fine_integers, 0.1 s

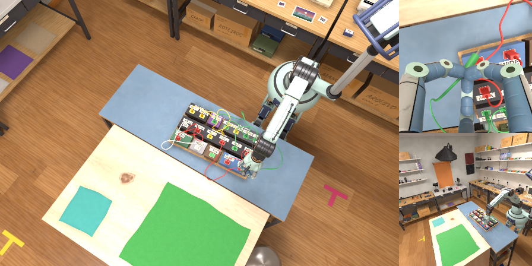R 606 -8 155, 21 -6 -98, -64 -77 -9, 1, tips 0 -8 133, 4 3 130, -8 7 134. Base. Camera 1089 -24 1626, -34 -18 -92, -51 86 2
60644,-780,15461,-29167,10665,-3451,59,0,-848,13334,435,342,13049,-790,745,13369,0,0,0

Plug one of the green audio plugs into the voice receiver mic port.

60475,-3556,15759,-28021,12345,-2314,933,0,775,11988,-1263,-757,11341,1309,-755,11161,0,-6,0
